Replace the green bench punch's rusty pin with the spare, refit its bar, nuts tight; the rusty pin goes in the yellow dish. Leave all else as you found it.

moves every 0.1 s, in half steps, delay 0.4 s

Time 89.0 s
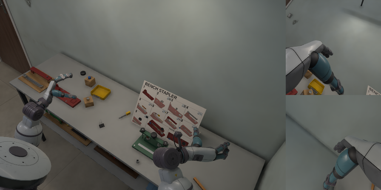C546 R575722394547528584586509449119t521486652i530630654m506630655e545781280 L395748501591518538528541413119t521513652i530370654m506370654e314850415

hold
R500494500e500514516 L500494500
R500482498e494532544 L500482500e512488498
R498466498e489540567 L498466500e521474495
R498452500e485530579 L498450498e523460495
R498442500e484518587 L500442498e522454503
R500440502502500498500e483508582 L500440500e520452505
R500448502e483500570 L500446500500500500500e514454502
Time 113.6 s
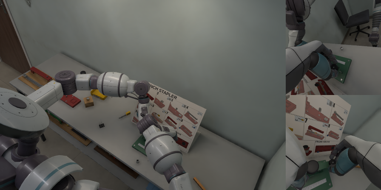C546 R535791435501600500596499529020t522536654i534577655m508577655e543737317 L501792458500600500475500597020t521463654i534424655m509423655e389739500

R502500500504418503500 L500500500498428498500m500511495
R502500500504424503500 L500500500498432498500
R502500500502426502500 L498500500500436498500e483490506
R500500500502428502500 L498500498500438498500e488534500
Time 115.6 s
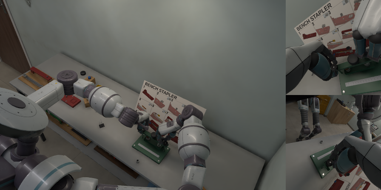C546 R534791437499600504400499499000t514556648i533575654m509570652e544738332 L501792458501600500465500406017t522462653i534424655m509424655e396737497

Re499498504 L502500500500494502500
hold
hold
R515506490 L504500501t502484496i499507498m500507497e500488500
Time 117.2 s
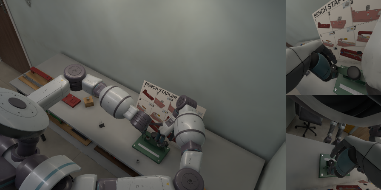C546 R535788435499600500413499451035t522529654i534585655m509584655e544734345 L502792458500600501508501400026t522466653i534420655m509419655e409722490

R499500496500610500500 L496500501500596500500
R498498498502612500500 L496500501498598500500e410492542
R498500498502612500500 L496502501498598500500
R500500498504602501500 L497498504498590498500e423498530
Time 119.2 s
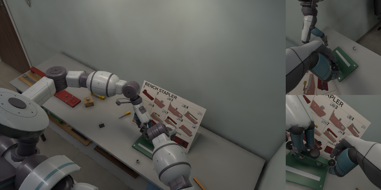C546 R535790435499600500572500569032t522532654i534584655m509584655e542728303 L501791459501600500438501579033t522468653i534416655m509415655e378739505

hold
hold
hold
Rt500503500i500498500m500498500 Lt500498500i500502500m500501500
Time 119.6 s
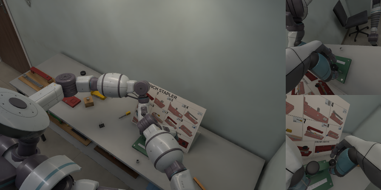C546 R535791435500600501598500518032t522532654i534584655m509584655e544731320 L501792459502600498484502599033t522468653i534416655m509415655e391744499

R500500500t500506500i500495500m500495500 L500500500500498502500t500495500i500506500m500505500
R500498500500498500500i500495500m500495500
Rt500506500i500495500m500495500 L500500500500498500500t500495500i500506500m501505500
R500500500500498500500t500501500i500494500m500495500 Lt499500500i500506500m501505500
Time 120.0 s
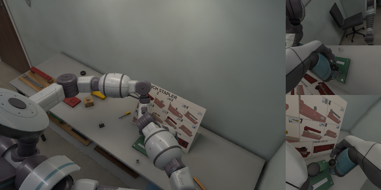C546 R535791435501600500599499514032t522532654i534584655m509584655e545731322 L501792458501600499488501599033t522468653i534416655m509415655e393743498

R500500500500494500500i500494500m500495500 L500500500500494500500i500506500m500505500
R500502500500478500500t500506498i499498499m500498499 L500500500500482500500t500498499i500501499m500501499e483492510
R498502500502460500500t501515496i499495498m500496498 L500500500500464500500t501489497i499503498m499503498
R498502498502436500500t501523493i498492497m500493496 L498500502500444500500t502481495i498506497m499506497
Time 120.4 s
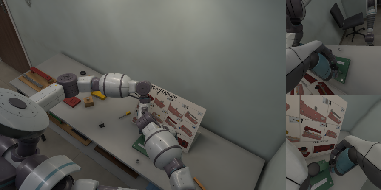C546 R535791435501600500599499515022t522536654i534579655m509579655e545731322 L501792458500600499487501599023t522464654i534422655m509420655e393743498

R500500498502420502500t502524493i498490497m500491496 L498502500500430500500t502480495i498509498m499508497
R500500498502410502500 L500500500500422498500t503481495i498509498e429484531
R502500498502410502500 L500500498500422498500t503480494i498510497m500509497
R502500500502414502500 L498500500498424498500
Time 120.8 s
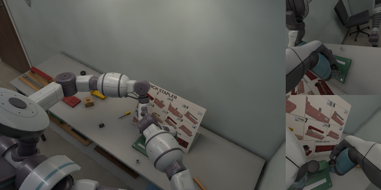C546 R535791435501600500596499529019t522537654i534577655m509577654e544730318 L501792458500600499474501597021t521464653i534424654m509422654e389742500

R502500500504418503500t501521493i499489496 L500500500498428498500e457466518
R502500500504422503500 L500500500500434498500e470480512
R502500500504426503500e496490487 L500500500500438498500
R502500500502430502500 L500500498500438498500
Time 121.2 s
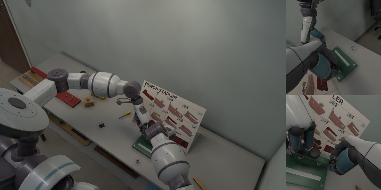C546 R535791435501600499564500577017t522539653i534577655m509577654e541729301 L501792458500600500430500571018t521462653i534424655m508423654e377739505

R502500502502430502500 L500500498500438498500
R500500502502430502500 L500500498500440500500
R500500502500428502500 L500500500500438500500
R502500502500424502500 L502500500502432500500
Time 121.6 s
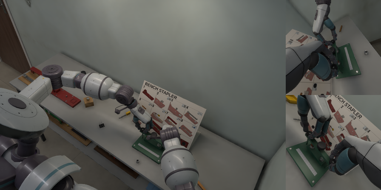C546 R535791434501600500515500599017t522539653i535577654m509577654e539727295 L501792458500600500405500531018t521462653i534424655m509423654e370735508

R502500502500418502500e516508563 L502500498502428500500e542508485
R500500502500414502500 L502500498502424500500
R500500502500410502500 L502500498502422500500e564504476
R499500504498408502500 L502500500500420500500
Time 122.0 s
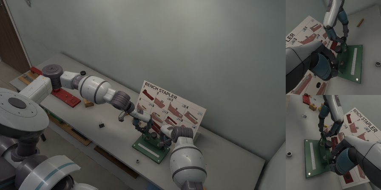C546 R535791434501600501467499594017t522539653i535577654m509577654e540728299 L501792458501600500401501489018t521462653i534424655m509423654e371735508

R499500504498408500500e511510600 L502500500502420502500e577508466
R499500504498410500500 L502500500502420502500
R499500504498410500500e505502600 L504500501502420502500e582498459
R500502502498410500500 L504502501502420502500e582464461
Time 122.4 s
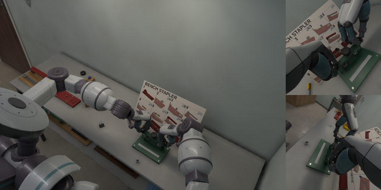C546 R535791435500600502420499560017t522539653i535577654m509577654e543730312 L501792458501600500419501441018t521462653i534424655m509423654e380738504

R499500504496414499500 L502500500502426502500e578436462
R500500502496428499500 L502500500502438502500e563432466
R498500502496450497500 L502500502500456502500e546444474
R498500502498474498500 L502500502499476504500
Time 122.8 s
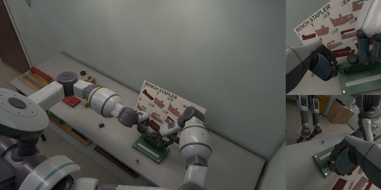C546 R535791435499600502400499501017t522539653i535577654m509577654e545732331 L501792458501600500463500407018t521462653i533424654m509423654e395740497

hold
hold
Rt502518495i498491498m499492497 Lt504483495i499508497m500507497e500486500
R500500500498502500500t501508498i499496499m500497499 L500500502500502500500t502493498i500504499m500503499e500474500
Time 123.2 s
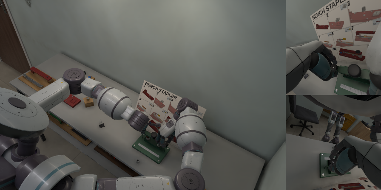C546 R535791435498600501411499454017t522539653i535577654m509577654e544732344 L502792458501600501505501400018t520462653i533425654m509423654e407728491

R500500500498506500500t500499500i500500499m500501500 L500500500500504500500t499500500i500499500m500499500e498478502
R500500500500512500500i500501500 L500500500500510502500t499500500
R500500500500528498500i500501500 L500500500500526502500t500500499i499499500m500499500
R502500500500550498500t500500499i500501500m500501500 L500498500500544502500t500500499i500499500m500499500
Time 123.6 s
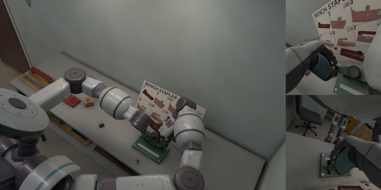C546 R535791435499600500413499450017t522539653i535577654m509577654e544732345 L502792458500600501509501400018t520462653i533425654m509423654e408727491

R500498498500578500500t500498500i500502500m500502500 L498498502500568500500t500502500i500497500m500498500e443472537
R500498498500598500500t500493500i500506500m500506500 L496498499500586500500t500505500i500493500m500494500
R501496496500608500500t500493500i499507500e499492389 L496498501498594500500t501505501m500495500e413474549
R498498498502610500500t500496500i499504500m500503500 L496498499498596502500t501504500
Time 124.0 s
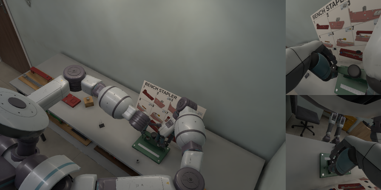C546 R535791435499600500409499458021t522537653i535579655m509579654e544732343 L502792458500600501500501400022t520464653i534423655m509421655e407723492

R498498498502610500500i499500500 L496498501498598500500t501500500e408490542
R500498498504608501500t500501500 L496498499498596500500
R500498498504598501500 L497498504498586498500e426494528
R498500498504588501500 L498500502496576499500
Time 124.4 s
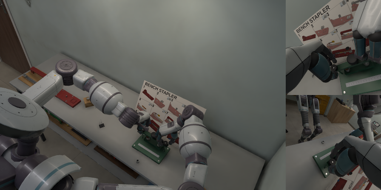C546 R535791435500600499402501519032t522532653i535584655m509584655e545732327 L502791458500600502449501414031t520468653i533417655m509416655e394718499

R498500498502580500500e486482442 L500500502496570499500
R498502498502574500500 L500502502496566499500
R498500500502570498500 L500500502498562500500
R498500500502570498500 L499500504498560500500
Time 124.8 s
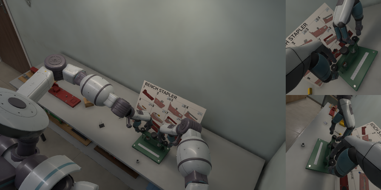C546 R535791435500600499440501580033t522531653i534584655m509584655e542729306 L501791458500600502407501462033t521469653i533416655m509415655e378716506

R498498500502570498500 L502498502498562500500e498514502
R498500500500570498500 L502500502498562500500
R500500502500572498500 L504500501498562500500e510576497
R500502502500576498500 L502502500498566502500e519618490
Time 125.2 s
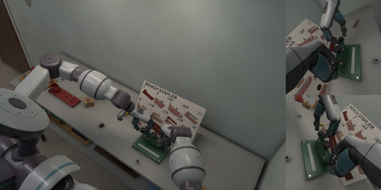C546 R535791435500600500488500599032t522531653i534584655m509584655e540727297 L501791458500600501400500508032t521469653i533416655m509415655e372715508

R500502502500584498500 L500504500498574502500e537630479
R498504502498592498500 L500504500500580502500
R500502502498600498500 L502504500500588502500
R500502502496598497500 L502502500500586502500
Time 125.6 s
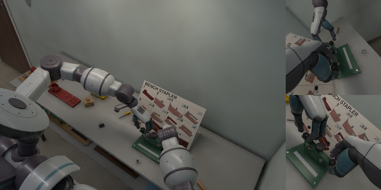C546 R535791435500600500536500593032t522531653i534584655m509584655e540727296 L501791458501600501413501549032t521469653i533416655m509415655e373722508

R500500502496584497500 L502502498500574502500
R500500502497558496500e511508572 L502500498500550502500
R498500500497528496500 L500500498502524502500
hold
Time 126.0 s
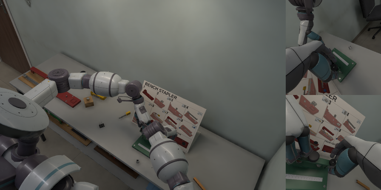C546 R534791435499600501584500554032t522531653i534584655m509584655e543729308 L501791459501600500451501587032t521469653i533416655m509415655e382741503

R498498498498502500500
R500500500 L500500500500500502500
hold
hold
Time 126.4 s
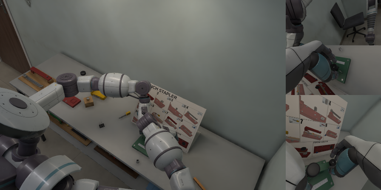C546 R535791435501600501599499514032t522531653i534584655m509584655e544732322 L501792459501600498487502599032t521469653i533416655m509415655e392743498

R502500500500498500500t499501500i500499500m500498500 Lt500499500i500501500m501501500
Rt499505500i500495500m500495500 L498500498t500496500i500505500m501505500
R500500498500498500500m500495500 L500500498500498500500m500505500
R500500500500498500500t500505500i500495500m500495500 Lt500496500i500505500m500505500
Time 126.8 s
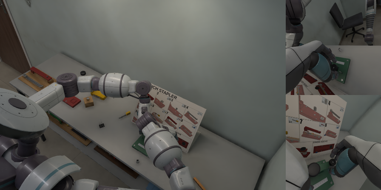C546 R534791435501600500599499513032t522531653i534584655m509584655e545732322 L501791458500600499488501599032t521469653i533416655m509415655e393742498

Rt500504500i500495500m500495500 L500500500500498500500t500500501i500505500m500505500
R500500500500494500500t500499500i500495500m500499500 L500500500500494500500t500502500i500505500m500505500
R500500498500478500500i500497500 L500500500500482500500i500505500m500501500e481494510
R500502498500460500500t501506498i499498499m499497498 L500500502500464500500t500496499i500501499m500502499
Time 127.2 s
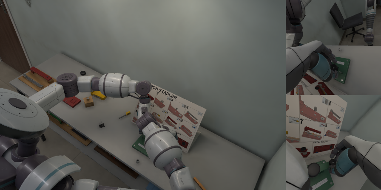C546 R535791435501600500599499515025t521535653i534580655m509580655e545732322 L501792458500600499487501599026t521466653i533420655m509419655e393743498

R500502500500436500500t501512497i499497498m499494498 L498500502500444500500t501490498i499503498m500504498
R498502500502420500500t501516496i499494498m499493498 L498502502500430498500t501485497i499506498m499506497e431494531
R500500498502410502500m500494498 L500500500500422498500t501486497i499507498m499507497
R500500498502410502500 L500500500498420498500t502487497
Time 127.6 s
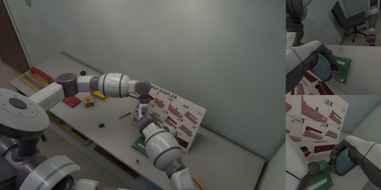C546 R535791435501600500598499521022t521535653i534577655m509578655e544731320 L501792458500600499482501598023t521467653i534424655m509423655e391742499

R502500498504414503500e482484435 L500500500498424498500e444468523
R502500500504418503500 L500500502498428498500
R502500500504422503500 L500500500500432498500e468478512
R502500500502426502500 L500500500500436498500
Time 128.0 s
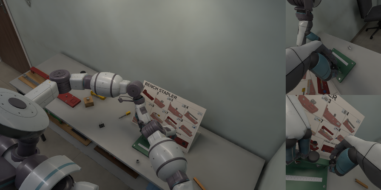C546 R535791435501600499575500566018t522538653i534577655m508576654e542730305 L501792458500600500441500581018t521463653i534425654m509423654e380740504

R502500500502430502500 L500500500500438498500
R502500500502430502500 L498500500500438498500
R502500500502430502500 L498500500500438498500
R502500502500428502500 L500500500500438500500
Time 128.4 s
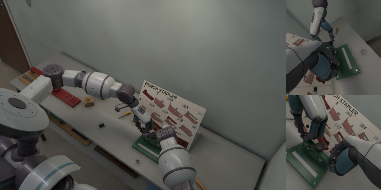C546 R535791435501600500527500596018t522538653i534577655m509577654e540727296 L501792458500600500409500542018t521463653i534425654m509423654e371735508

R502500502500424502500t499512497i498493498e513506550 L500500500502432500500e529504492
R502500502500418502500 L500500498502428500500
R502500502500412502500 L500500498502424500500e553506481
R502500502498410502500 L502500498502422500500
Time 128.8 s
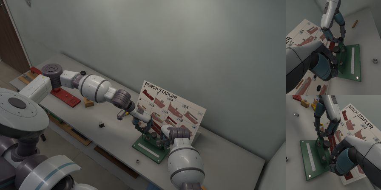C546 R535791435501600501479499598018t522538653i534577655m509577654e540728297 L501792458501600500400501500018t521462653i534424654m509423654e371734508

R502500502498408502500 L502500500502420500500e570506471
R502500502498408500500 L502500500502420500500
R502500502498408500500e509506600 L502500498502420502500e580510460
R500500502498410500500t498512497 L502500498502420502500e580502458
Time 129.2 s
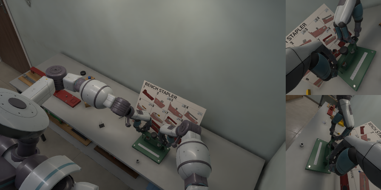C546 R535791435500600502430499572018t522538653i534577655m509577654e543730308 L501792458501600500412500453018t521462653i534424654m509423654e378736505

R502500502498410500500 L502500498502420502500e582466459
R502500502498414500500 L502500498502424502500e576438462
R499500504498428500500 L502500500502438502500e563430466
R500500502496450497500 L502500500502456502500e546440474
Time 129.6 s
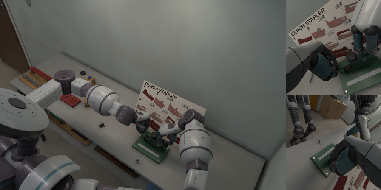C546 R535791435499600501401499517018t522539653i534577655m509577654e545732326 L501792458501600500450500413018t521462653i534424654m509423654e391739499

R500502502496474497500 L500500500502478502500
hold
L500500500500498502500
hold
